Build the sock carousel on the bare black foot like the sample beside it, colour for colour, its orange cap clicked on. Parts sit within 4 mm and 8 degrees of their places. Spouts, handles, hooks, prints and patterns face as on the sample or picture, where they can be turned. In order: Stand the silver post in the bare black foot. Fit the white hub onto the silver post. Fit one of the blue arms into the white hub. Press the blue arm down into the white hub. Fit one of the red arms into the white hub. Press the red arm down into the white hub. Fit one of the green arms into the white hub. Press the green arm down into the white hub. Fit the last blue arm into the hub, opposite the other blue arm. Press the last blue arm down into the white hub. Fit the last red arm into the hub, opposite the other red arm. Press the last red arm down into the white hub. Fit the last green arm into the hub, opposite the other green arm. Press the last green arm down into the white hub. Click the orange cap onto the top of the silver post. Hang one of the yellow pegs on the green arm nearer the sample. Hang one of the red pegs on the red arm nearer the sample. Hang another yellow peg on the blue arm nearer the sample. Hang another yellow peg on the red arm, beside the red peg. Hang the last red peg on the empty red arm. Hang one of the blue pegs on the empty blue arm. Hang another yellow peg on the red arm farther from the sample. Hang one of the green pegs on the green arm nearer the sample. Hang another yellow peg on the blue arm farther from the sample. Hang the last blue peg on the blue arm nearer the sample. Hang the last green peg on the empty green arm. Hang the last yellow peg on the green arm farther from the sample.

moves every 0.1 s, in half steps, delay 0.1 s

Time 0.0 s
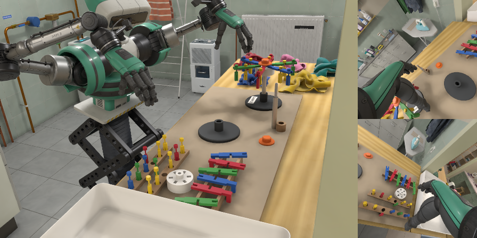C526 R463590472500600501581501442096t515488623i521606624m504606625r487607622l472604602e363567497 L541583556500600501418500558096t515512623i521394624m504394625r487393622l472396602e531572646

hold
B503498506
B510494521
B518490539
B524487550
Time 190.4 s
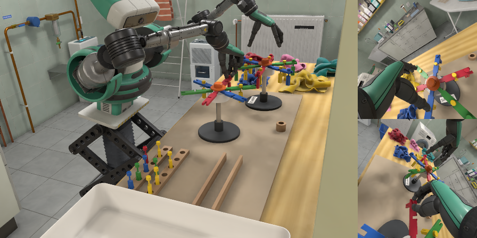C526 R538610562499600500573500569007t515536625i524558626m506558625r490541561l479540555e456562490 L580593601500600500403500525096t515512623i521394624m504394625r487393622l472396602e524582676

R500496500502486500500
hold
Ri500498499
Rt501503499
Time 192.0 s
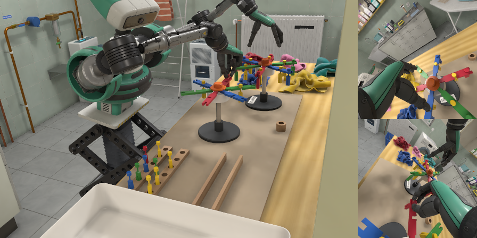C526 R537610562503600505569494572007t515536624i524558625m506558625r490541561l479540556e455565487 L580593601500600500403500525096t515512623i521394624m504394625r487393622l472396602e524582676

hold
hold
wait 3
R500500500t501502500i500498500
Rt500499500i500499500m500499500
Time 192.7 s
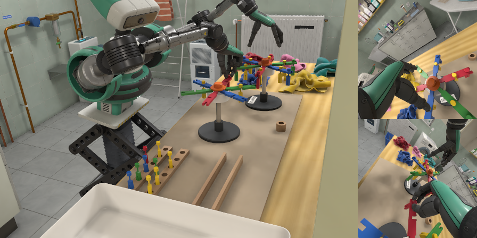C526 R537610562503600505569494572007t515536624i524558625m506558625r490541561l479540556e455565488 L580593601500600500403500525096t515512623i521394624m504394625r487393622l472396602e524582676

Ri500501500m500501500
Rt500499500i500502500m500502500
Rt500498500i500503500m500503500
Rt500497500i500503500m500504500
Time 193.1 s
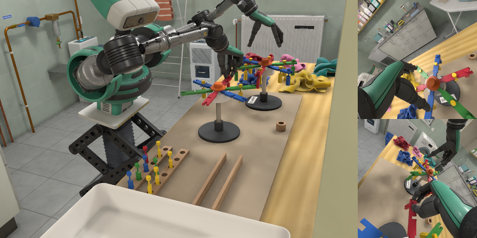C526 R537610562503600505569494572010t515534624i524559626m506559625r490541561l479540556e455565488 L580593601500600500403500525096t515512623i521394624m504394625r487393622l472396602e524582676

Rt500496500i500505500m500505500r500500502l500500502
Rt500497500m500504500
Rt500498500r500499503
Rt500498500r500500502l500500502
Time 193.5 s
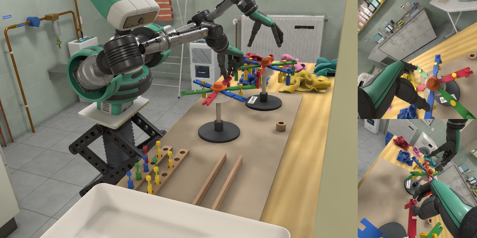C526 R537610562503600505569494572019t515530624i524564626m506564625r490541563l479540557e455565488 L580593601500600500403500525096t515512623i521394624m504394625r487393622l472396602e524582676

R500490500r500500502
R500476500r500500502
R493464493l500499501e489484502
R484456480500502500500
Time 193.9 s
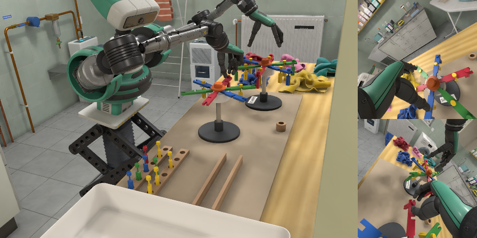C526 R537607562503600505569494572021t515529624i524565626m506565625r490540566l479540559e454563488 L580594601500600500403500525096t515512623i521394624m504394625r487393622l472396602e524582676

R471458460500504500500
R457468438500504502500
R446480422500504502500e433508458
R444490415498506502500e425514456
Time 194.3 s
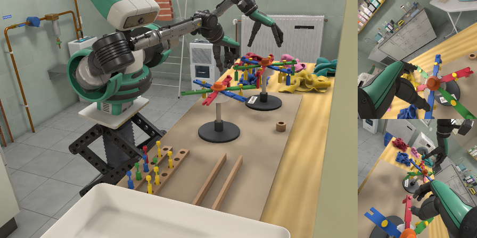C526 R530599551503600505571494570021t515529624i524565626m506565625r490540566l478539560e443563481 L580593601500600500403500525096t515512623i521394624m504394625r487393622l472396602e524582676

R442498415498506502500e423524458
R441504417498504502500e422530462
R444510415498504502500e425534468
R446512416497504504500e426536473
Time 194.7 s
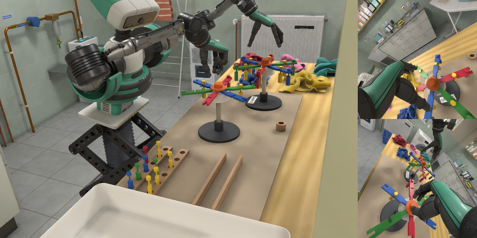C526 R518599533503600504574495567021t515529624i524565626m506565625r490540566l478539560e426569473 L580593601500600500403500525096t515512623i521394624m504394625r487393622l472396602e524582676

R444516415499504504500e427538479
R443518417500504502500
R443524417498506502500
R445526418498506502500
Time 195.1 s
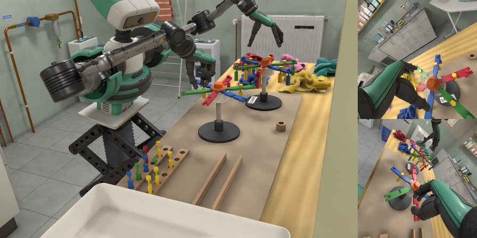C526 R506603515502600503576496565021t515529624i524565626m506565625r490540566l478539560e409579469 L580594601500600500403500525096t515512623i521394624m504394625r487393622l472396602e524582676

R445530419497504504500
R447534420499504504500
R448540422500504502500
R450544425498504502500
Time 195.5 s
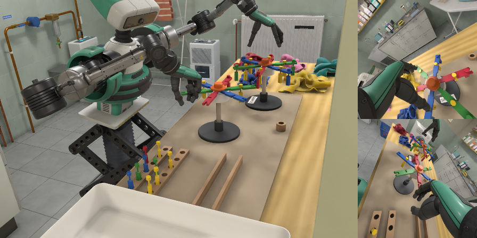C526 R494610497501600503579497562021t515529624i524565626m506565625r490540566l478539560e395590469 L580593601500600500403500525096t515512623i521394624m504394625r487393622l472396602e524582676

R453552429498506502500
R456562434498506502500
R464568446497504504500
R475568462498504502500
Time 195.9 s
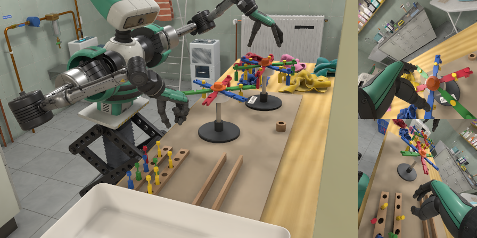C526 R484622482501600501581499559021t515529624i524565626m506565625r490540566l478539560e385597473 L580593601500600500403500525096t515512623i521394624m504394625r487393622l472396602e524582676

R486560479
R493544493500502502500
R500524500
R502510500
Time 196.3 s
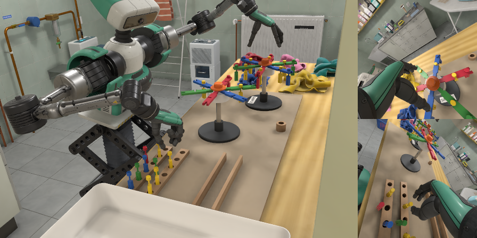C526 R481634478500600501582500557021t515529624i524565626m506565625r490540566l478539560e382599474 L580593601500600500403500525096t515512623i521394624m504394625r487393622l472396602e524582676

hold
hold
hold
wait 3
R500510502
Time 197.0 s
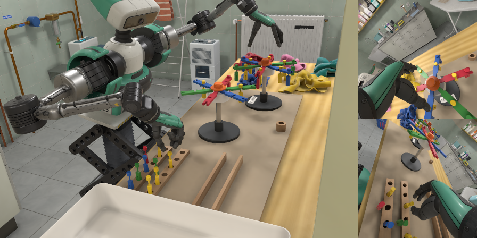C526 R481634478500600501582500557021t515529624i524565626m506565625r490540566l478539560e382599474 L580593601500600500403500525096t515512623i521394624m504394625r487393622l472396602e524582676

R500520502
R500524502e501510504
R500520500
hold
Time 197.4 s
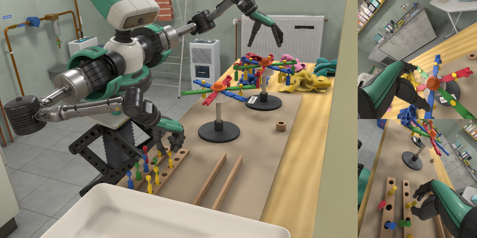C526 R481639479500600501582500557021t515529624i524565626m506565625r490540566l478539560e382600475 L580593601500600500403500525096t515512623i521394624m504394625r487393622l472396602e524582676

R498504500
hold
hold
Rt500502500i500496500m500497500
Rt500504500i500494500m500495500
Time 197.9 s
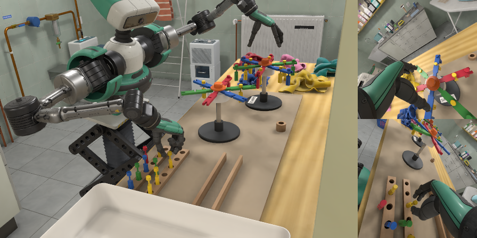C526 R481640478500600501582500557021t515529624i524565626m506565625r490540566l478539560e381600475 L580593601500600500403500525096t515512623i521394624m504394625r487393622l472396602e524582676

Ri500494500m500495500
Rt500504501i500495500m500495500
Rt500503501
Rt500504500
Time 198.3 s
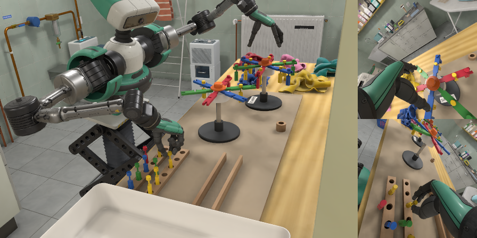C526 R481639478500600501582500557010t515533625i524558626m506558626r490540566l478539560e381600475 L580593601500600500403500525096t515512623i521394624m504394625r487393622l472396602e524582676

Rt500505498i499496499m500497499r500500499l501500499
Rt500504498r500500497l501501498
Rt500503499i499496499m500497499
Rt500504499m500497499l500500498
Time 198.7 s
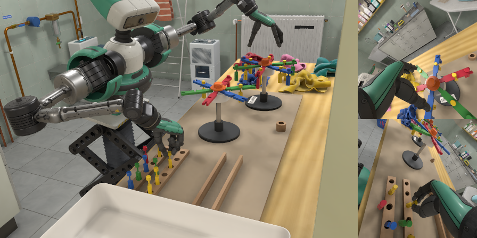C526 R481639478500600501582500557007t515534624i524556626m506557625r490540564l479540558e381600475 L580593601500600500403500525096t515512623i521394624m504394625r487393622l472396602e524582676

Rt500505499r500501498l500500498
hold
hold
R500496500t500504499
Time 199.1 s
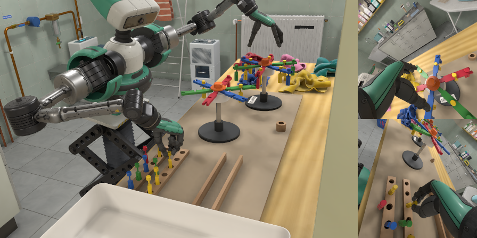C526 R481639478500600501582500557007t515534625i524555626m507556625r490541562l479540556e381600475 L580593601500600500403500525096t515512623i521394624m504394625r487393622l472396602e524582676

R500484500
R500470502t500503499m500498499
R500460502r500500501l500500501
R502452502500502500500t500502500i500498500
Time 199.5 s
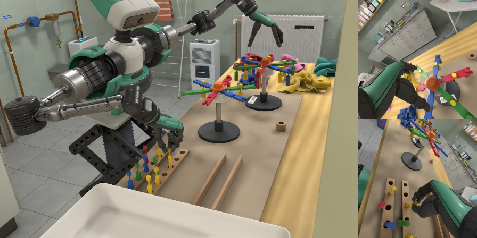C526 R481634479500600501582500557007t515534625i524555626m507556625r490541562l479540556e382600474 L580593601500600500403500525096t515512623i521394624m504394625r487393622l472396602e524582676

R508436510500506502500
R516422522500510500500t500504499
R528414534500512500500t500504499r500500501
R536414544500514500500t500503499l500500501
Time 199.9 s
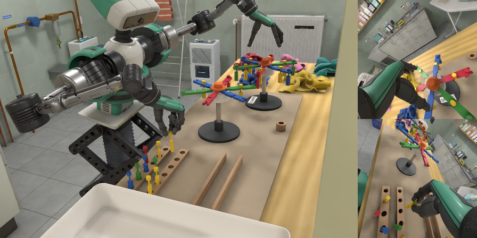C526 R485618483499600500586500552007t515534625i524555626m507556625r490541563l479540557e387596472 L580593601500600500403500525096t515512623i521394624m504394625r487393622l472396602e524582676

R543418550500514500500m500499500
R544424554500514500500
R547428559500514500500r500499501e555446493
R551430561498514498500
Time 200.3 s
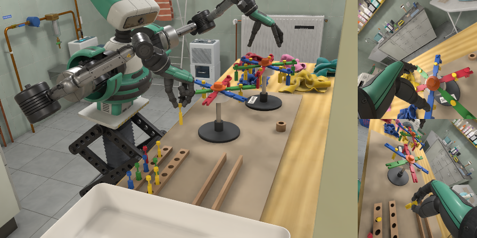C526 R495601494499600500591501542007t515533625i524555626m507557626r491541564l478540558e398586469 L580593601500600500403500525096t515512623i521394624m504394625r487393622l472396602e524582676

R552434564498514498500
R556442566500512498500l501499501
R558446569500512498500
R559450571500514500500e567434522
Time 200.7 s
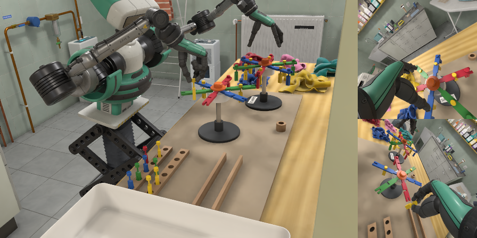C526 R507588508500600499594500533007t515533625i524555626m507557626r491540565l479539559e413573470 L580594601500600500403500525096t515512623i521394624m504394625r487393622l472396602e524582676

R561454572500514500500e567434530
R561460573500514498500e569442534
R562468576500514498500e570448539
R564476578498512498500e568448546
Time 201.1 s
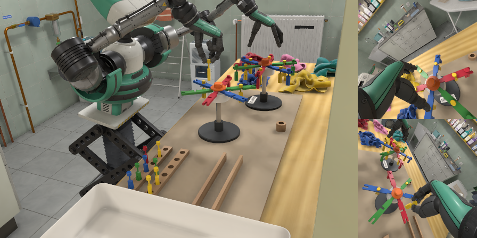C526 R520580524499600499597501523007t515533625i524555626m507557626r491540565l479539559e428559478 L580593601500600500403500525096t515512623i521394624m504394625r487393622l472396602e524582676

R566494579498512498500e569456551
R566510579500514498500e567466552
R561532572500514498500e562478547
R554556564500514498500e555488542
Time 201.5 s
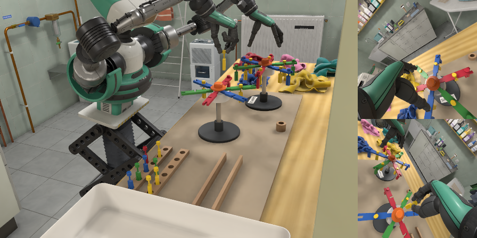C526 R535582541500600499599501513007t515533625i524555626m507557626r491540565l479539559e443552489 L580594601500600500403500525096t515512623i521394624m504394625r487393622l472396602e524582676

R541576547498514498500
R528590532498514498500
R516592520500512498500
R508582510500510498500e515508505
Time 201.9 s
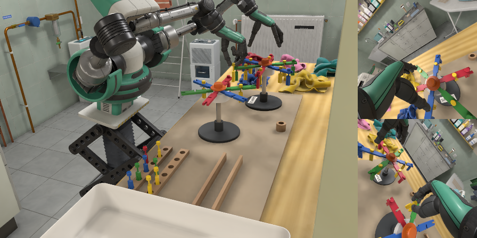C526 R542600549500600498600500503007t515533625i524555626m507557626r491540565l479539559e451553494 L580593601500600500403500525096t515512623i521394624m504394625r487393622l472396602e524582676

R504560503500506500500
R500536500
R498518500
R498506500
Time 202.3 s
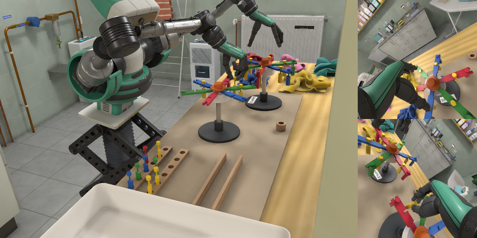C526 R542609550500600498600500500007t515533625i524555626m507557626r491540565l479539559e453554494 L580593601500600500403500525096t515512623i521394624m504394625r487393622l472396602e524582676

hold
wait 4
R487498504504504499500
R476498509507508497500
R471498511507506497500
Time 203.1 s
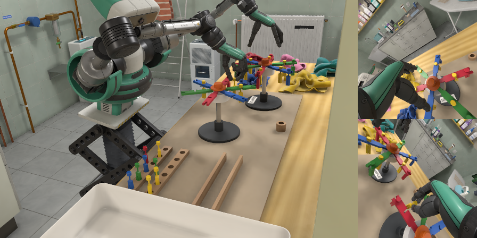C526 R540609550501600500600499498007t515533625i524555626m507557626r491540565l479539559e451554493 L580594601500600500403500525096t515512623i521394624m504394625r487393622l472396602e524582676

R475498511504502499500
R480500510
R482502509
R487506505e493492503
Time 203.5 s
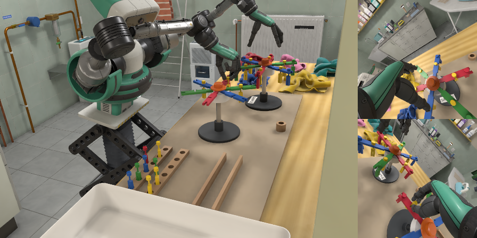C526 R535609553502600502600498497007t515533625i524555626m507557626r491540565l479539559e449553491 L580593601500600500403500525096t515512623i521394624m504394625r487393622l472396602e524582676

R491508502e497494504
hold
hold
hold
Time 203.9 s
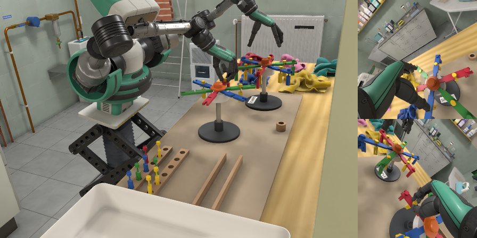C526 R534611553502600502600498496007t515533625i524555626m507557626r491540565l479539559e448552492 L580593601500600500403500525096t515512623i521394624m504394625r487393622l472396602e524582676

hold
hold
Rt500501500i500499500m500499500
Rt500501500i500499500m500499500
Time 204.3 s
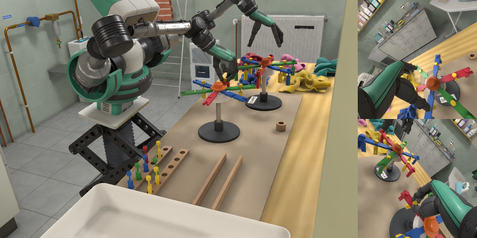C526 R534611553502600502600499496007t515533625i524555626m507557626r491540565l479539559e448552492 L580593601500600500403500525096t515512623i521394624m504394625r487393622l472396602e524582676

Rt500499500i500501500m500501500
Rt500499500i500502500m500502500
Rt500498500i500503500m500503500
Rt500497500i500503500m500503500
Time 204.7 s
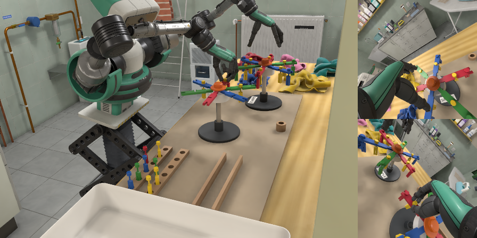C526 R534611553502600502600499497011t515532625i524557626m507559626r491540565l479539559e448552492 L580593601500600500403500525096t515512623i521394624m504394625r487393622l472396602e524582676

Rt500494499i499510499m500507499
Rt500497499i499508499r500500501l500500501
Rt500499500
Ri500501500m500501500
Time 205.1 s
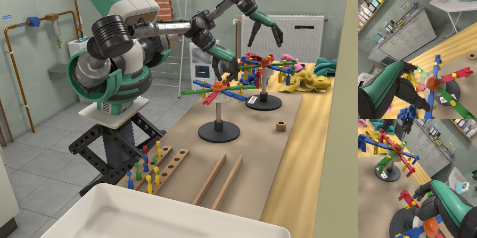C526 R534611553502600502600499497022t515528624i523565625m507565625r491540565l479539559e448552492 L580593601500600500403500525096t515512623i521394624m504394625r487393622l472396602e524582676

R500492502
R500478502t500501500
R495460497
R484444487500494500500
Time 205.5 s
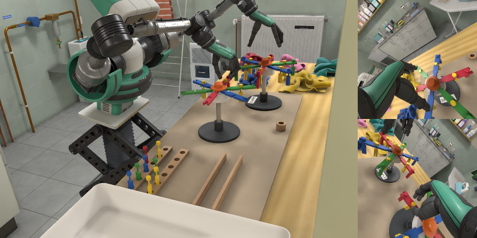C526 R533606553502600502600498497021t515528625i524565625m507565625r491540566l479539560e447552492 L580594601500600500403500525096t515512623i521394624m504394625r487393622l472396602e524582676

R471442474500488500500
R448456453500484500500e439512457
R431474437500484500500e423524448
R422494429500482502500e414540442
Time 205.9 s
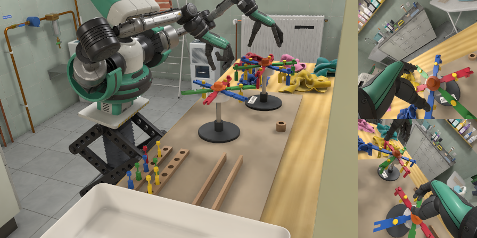C526 R523596544502600503600498507021t515529625i524565625m507565625r491540566l479539560e435554483 L580593601500600500403500525096t515512623i521394624m504394625r487393622l472396602e524582676

R421508427500482502500
R421518427498482502500
R421526429498482502500
R422530431500482502500
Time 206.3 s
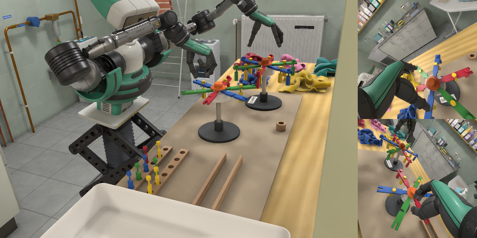C526 R506600529502600502598498520021t515529625i524565625m507565625r491540566l479539560e415569472 L580594601500600500403500525096t515512623i521394624m504394625r487393622l472396602e524582676

R424534432500482502500
R424538430497482504500
R424542432497482504500
R426544434500482502500
